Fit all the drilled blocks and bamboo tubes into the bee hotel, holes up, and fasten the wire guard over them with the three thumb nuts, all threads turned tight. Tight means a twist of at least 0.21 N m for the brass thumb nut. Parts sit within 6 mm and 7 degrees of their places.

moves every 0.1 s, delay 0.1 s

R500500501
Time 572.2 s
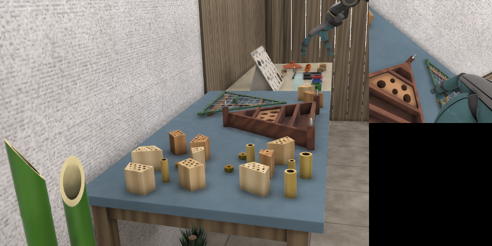C517 R618547606500600500422500562080t513490603i518589604m503590605e711495557

R500497501
R500490501e500491500
R500480501e500482500
R500473501e500474500
R500471501e500471500
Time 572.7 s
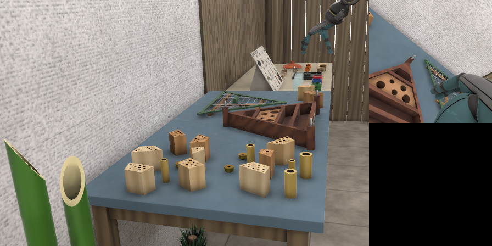C517 R618543606500600500422500562080t513490603i518589604m503590605e711491557

R500475501e500472500
R500483501e500480500
hold
hold
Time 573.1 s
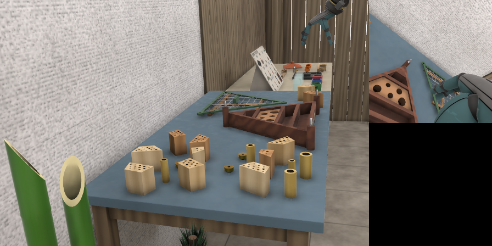C517 R618536606500600500422500562080t513490603i518589604m503590605e711484557

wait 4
Ri501500500m501500500
Ri502500500m502500500
hold
hold
hold
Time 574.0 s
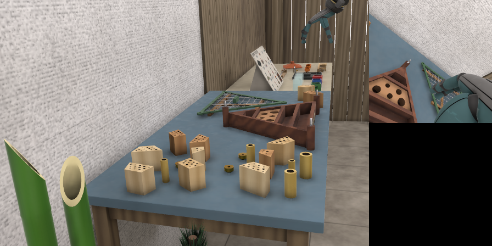C517 R618535606500600500422500562080t513490603i520589604m505590605e711483557

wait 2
R499500500
R493503495500499499500
R481509485499498498500
R465517470499497496500
R448527451499495495500
R435536429500493495500
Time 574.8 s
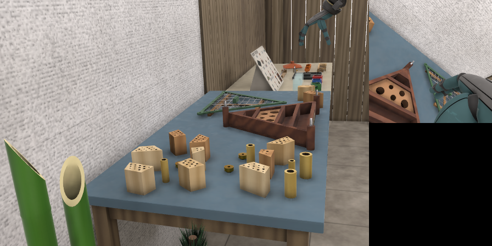C517 R614537602502600500421502561080t513490603i520589604m505590605e708483558

R428545406501491496500e439511507
R429553384501490498500e432517496
R436559366501489500500
R449563354501489502500
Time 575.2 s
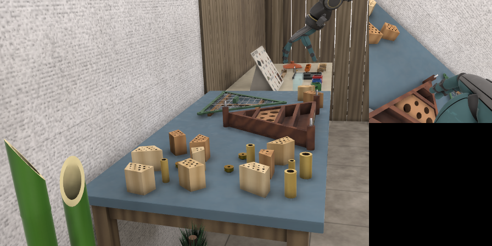C517 R594550578507600500417506555080t513490603i520589604m505590605e691486562

R465564351500489504500
R482561358499490506500e452536455
R495554375498491506500e465534457
R504543401498493506500e476528464
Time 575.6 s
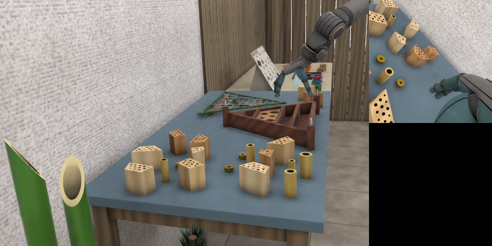C517 R580569534506600502411504545080t513490603i520589604m505590605e671495551

R506529432498495504500
R505516462498497503500
R503507484
R501502495499499501500
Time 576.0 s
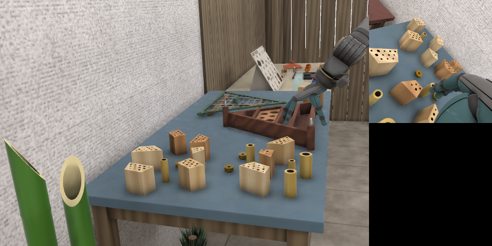C517 R580580508501600501408500540080t513490603i520589604m505590605e665503542

hold
hold
R500499501
hold
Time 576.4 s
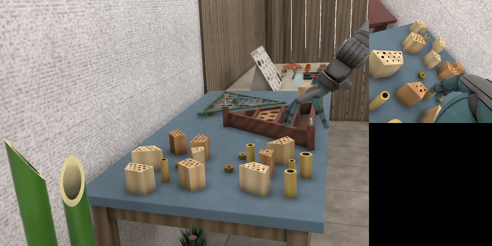C517 R581581506500600500408500539080t513490603i520589604m505590605e665503541

hold
R500499502
R501498503
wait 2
R500499501
hold
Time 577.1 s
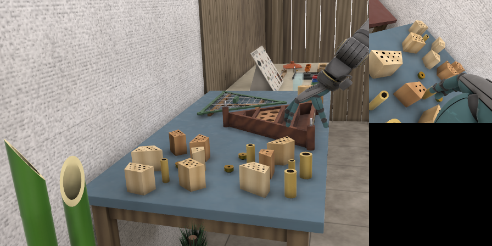C517 R581581506500600500408500539080t513490603i520589604m505590605e665503541

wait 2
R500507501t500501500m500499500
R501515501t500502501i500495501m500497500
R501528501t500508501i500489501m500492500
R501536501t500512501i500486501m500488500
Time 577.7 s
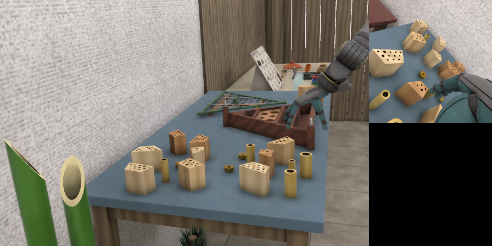C517 R581583506500600500408500539080t513491604i520586605m505588605e664503541

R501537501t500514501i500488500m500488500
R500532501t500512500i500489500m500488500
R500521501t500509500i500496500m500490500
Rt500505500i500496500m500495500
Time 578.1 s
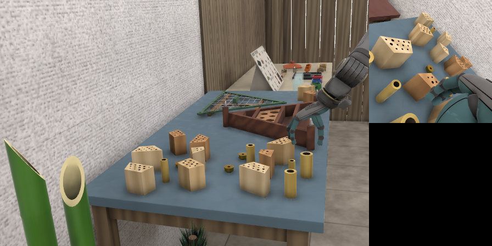C517 R581595506500600500408500539051t513507605i520570606m505572605e661508538

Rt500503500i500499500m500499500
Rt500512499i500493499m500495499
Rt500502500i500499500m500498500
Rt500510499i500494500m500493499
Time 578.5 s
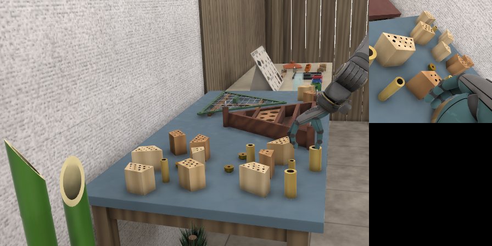C517 R581596506500600500408500539038t513515604i520566605m505567605e661508538

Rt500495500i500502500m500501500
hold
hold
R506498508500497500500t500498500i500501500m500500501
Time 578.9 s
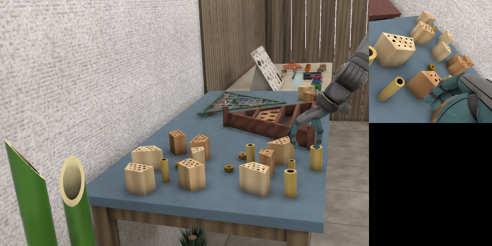C517 R581596506500600500408500539042t513512604i520567605m505567605e661508538

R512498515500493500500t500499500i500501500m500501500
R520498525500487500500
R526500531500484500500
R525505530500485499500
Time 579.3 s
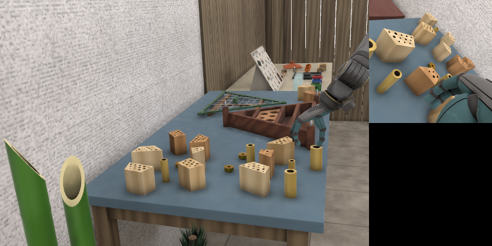C517 R584595510500600500405500531044t513511604i520568605m505568605e663505540

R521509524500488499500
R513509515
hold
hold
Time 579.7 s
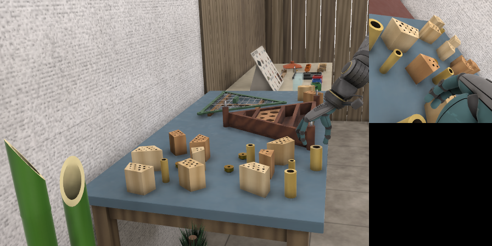C517 R590598517500600500402500519045t513511604i520568605m505569605e668499544

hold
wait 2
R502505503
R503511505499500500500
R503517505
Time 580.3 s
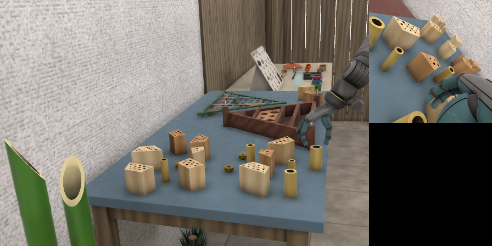C517 R591598518500600500402500519045t513511604i520568605m505569605e668499545

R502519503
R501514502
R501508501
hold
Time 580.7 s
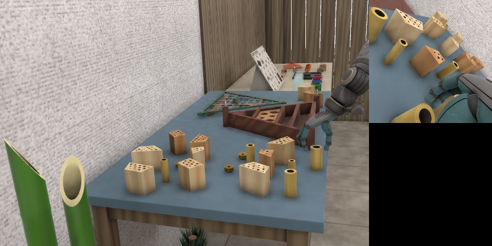C517 R591604519500600500402500519045t513511604i520568605m505569605e667501543

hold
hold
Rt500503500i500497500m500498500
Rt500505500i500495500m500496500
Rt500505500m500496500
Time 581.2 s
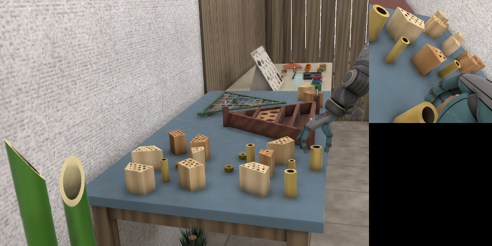C517 R591604519500600500402500519044t513511604i520568605m505568605e666501542

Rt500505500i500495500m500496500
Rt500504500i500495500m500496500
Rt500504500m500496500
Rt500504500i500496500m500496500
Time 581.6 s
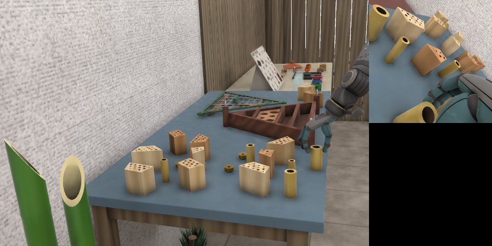C517 R591604519500600500402500519033t513517605i520561605m505563605e666501542

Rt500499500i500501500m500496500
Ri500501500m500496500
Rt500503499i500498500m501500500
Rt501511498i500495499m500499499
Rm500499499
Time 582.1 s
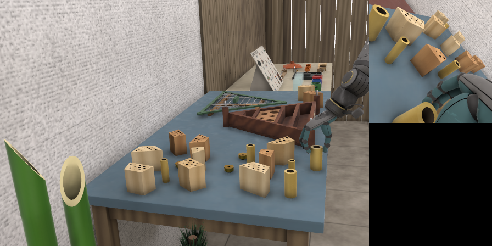C517 R591604519500600500402500519031t513516605i520560605m505559605e666501542

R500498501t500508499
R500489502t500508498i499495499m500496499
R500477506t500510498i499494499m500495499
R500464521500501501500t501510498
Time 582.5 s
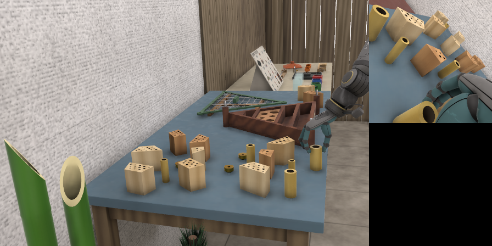C517 R591604519500600500402500519028t513519604i520560605m505560605e667501543

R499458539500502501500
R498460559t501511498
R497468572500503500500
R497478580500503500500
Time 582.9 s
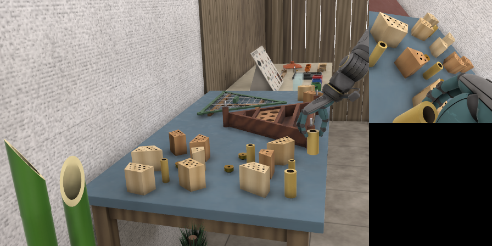C517 R591593528499600500402499520027t513519604i520559605m505560605e672495549

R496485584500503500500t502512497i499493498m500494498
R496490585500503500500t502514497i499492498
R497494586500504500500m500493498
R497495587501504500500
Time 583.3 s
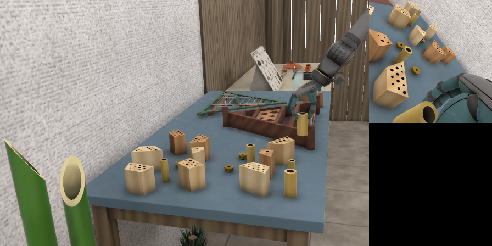C517 R590587552500600499403500523027t513520604i520559605m506560605e677491559

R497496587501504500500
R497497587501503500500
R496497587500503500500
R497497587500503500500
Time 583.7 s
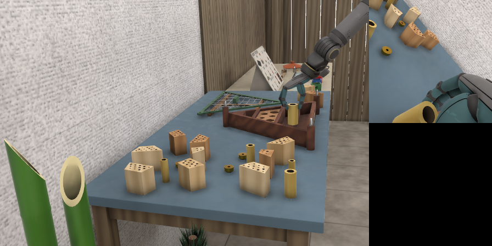C517 R589586578500600500404500527027t513519604i520559605m506559605e678492570

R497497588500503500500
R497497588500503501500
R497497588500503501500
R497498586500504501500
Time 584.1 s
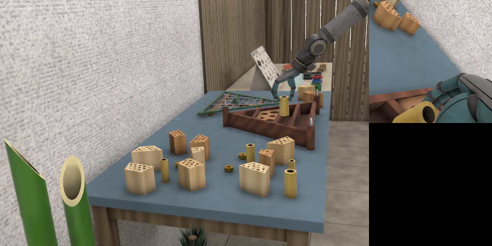C517 R587585604500600500405500530027t513519604i520559605m506559605e679497586

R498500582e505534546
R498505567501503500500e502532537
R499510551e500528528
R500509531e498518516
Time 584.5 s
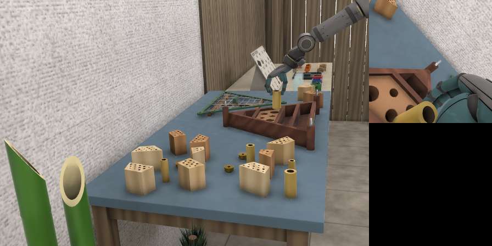C517 R586585629500600500406500533027t513519604i520559605m506559605e680506600

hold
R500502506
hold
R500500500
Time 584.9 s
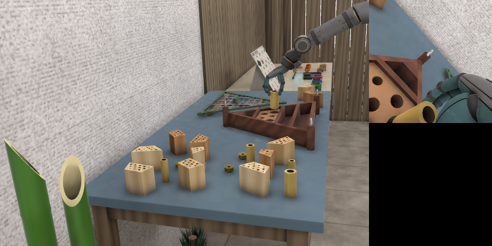C517 R586588637500600500406500534027t513519604i520559605m506559605e680511604

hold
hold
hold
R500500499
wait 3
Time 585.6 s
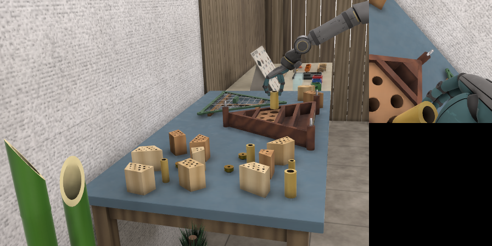C517 R586588637500600501406500534027t513519604i520559605m506559605e680511604

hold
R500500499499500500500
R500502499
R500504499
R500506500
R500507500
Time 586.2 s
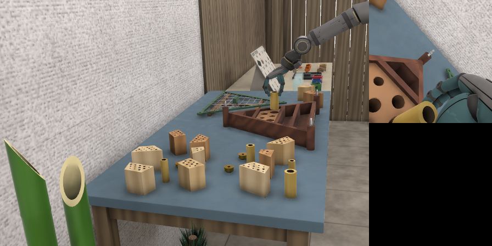C517 R586588636500600500406500534027t513519604i520559605m506559605e679511604

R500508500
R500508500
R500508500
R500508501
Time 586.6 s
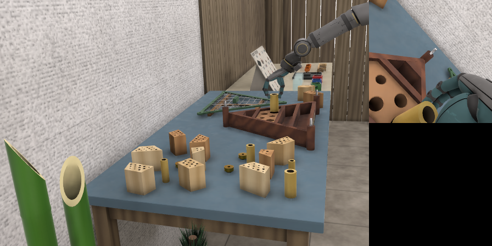C517 R586591636500600500406500534027t513519604i520559605m506559605e679512604

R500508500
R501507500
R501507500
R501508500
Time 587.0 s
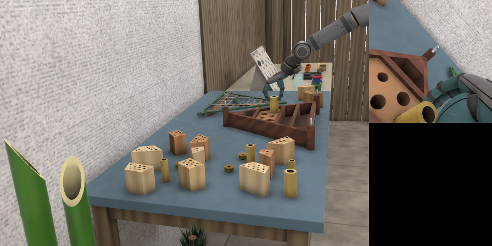C517 R586593636500600500406500534027t513519604i520559605m506559605e678513605

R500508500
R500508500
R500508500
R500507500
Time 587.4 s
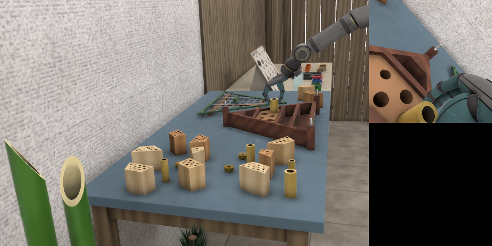C517 R586596636500600500406500534027t513520604i520559605m506559605e677514605

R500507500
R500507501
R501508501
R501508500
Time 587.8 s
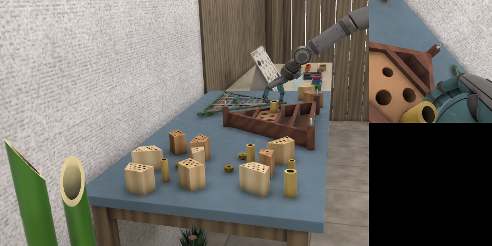C517 R586598636500600500406500534027t513520604i520559605m506559605e676515605

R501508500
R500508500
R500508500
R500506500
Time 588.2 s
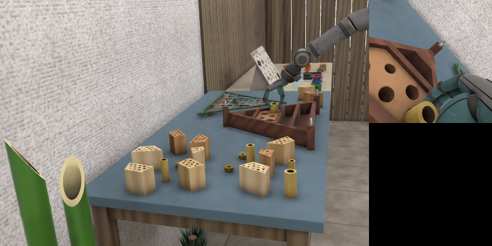C517 R586601636500600500406500534027t513520604i520559605m506559605e676516606

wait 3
Rt501507498i499496499m500497499
Rt500501500i500500501m500499500
R500500500t500499500i500501500m500501500
R501497500t500499500i500502500m500502500
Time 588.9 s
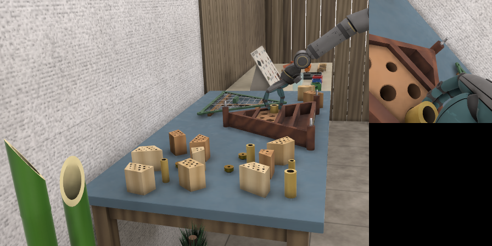C517 R586602636500600500406500534029t513518604i520560606m506560605e676517606

R501487500t500498500i500502500m500502500
R500477497t500497500i500503500m500503500
R497470479
R495470458m500501500
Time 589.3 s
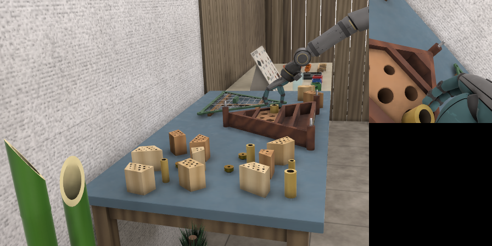C517 R586597635500600500406500534035t513516604i520563605m506563605e677514604

R492477437i500501500
R491486425
R490493419499501500500
R490497417
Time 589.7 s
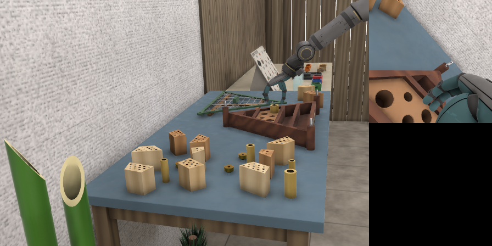C517 R583592618500600500406500534036t513515604i520563605m506564605e675506595

R490498417m500501500
R490498417
R490498416
R490498416e490495450
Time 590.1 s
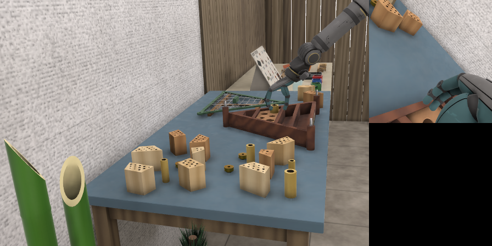C517 R580591592500600499406500535036t513515604i520563605m506564605e670500578

R490499415e492499453
R490499416t500503500i500497500m500497500e492502457
R490499415500501500500i500499500m500499500e492505459
R490499416t500508499i499496499m500497499
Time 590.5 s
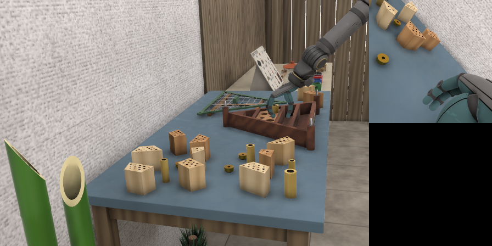C517 R577591566500600499406500535034t513516605i520562605m506563605e667498563

R490499416t500501500i500499500m499500500
R490499416t500505499i500497500m500497500
R490498416t500499501i500500501m500499501
R490499416t500502500i500499500m500499500
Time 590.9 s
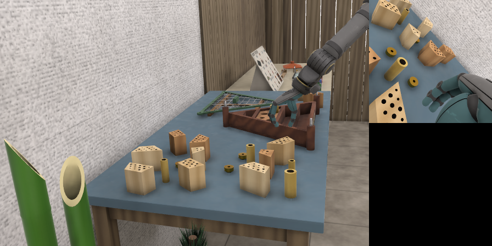C517 R573591537500600500407500536027t513521604i520560605m505561605e663503549

R490499416t500498500i500501500m500499500
R491500416
R491503418t500498500
R492509424
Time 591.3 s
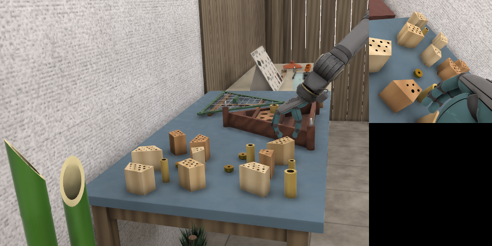C517 R570591514500600500407500536028t513519604i520560605m505560605e660509541

R494518443
R497524465
R499520485
hold
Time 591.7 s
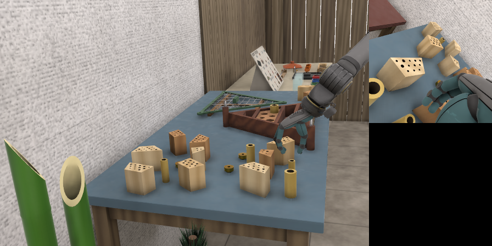C517 R568596497500600500407500536029t513519604i520561605m505560605e656521531

hold
R500501501
R500500501
hold
R500501501
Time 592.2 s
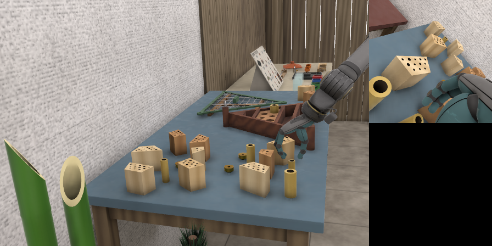C517 R568598496500600499407500536029t513519604i520561605m505560605e655523530

R500506502500501500500
R500512502
R500517502
R500519502
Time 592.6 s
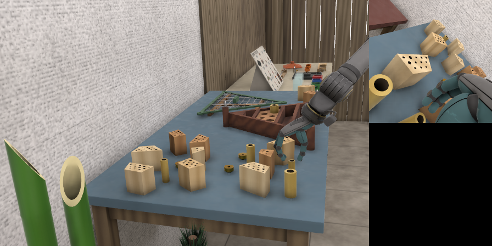C517 R568601496500600499407500536029t513519604i520561605m505560605e655524530

R500514502
hold
hold
hold
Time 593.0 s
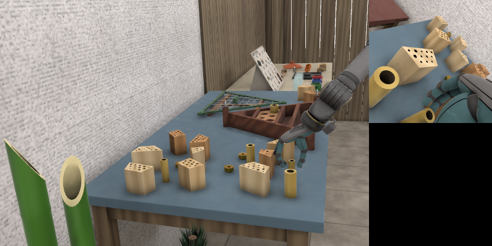C517 R568605496500600500407500536029t513519604i520561605m505560605e654527529

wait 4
R501499502
hold
hold
hold
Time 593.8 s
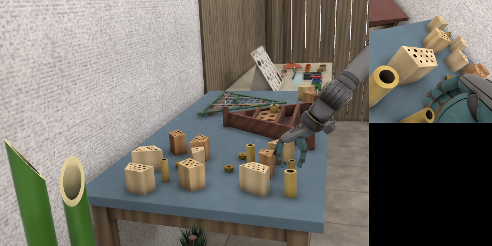C517 R568605497500600499407500536029t513519604i520561605m505560605e654526529

hold
Rt500505500i500495500m500496500
hold
Ri500495500m500495500
Rt500504500i500495500m500495500
Rt500503500i500495500m500495500
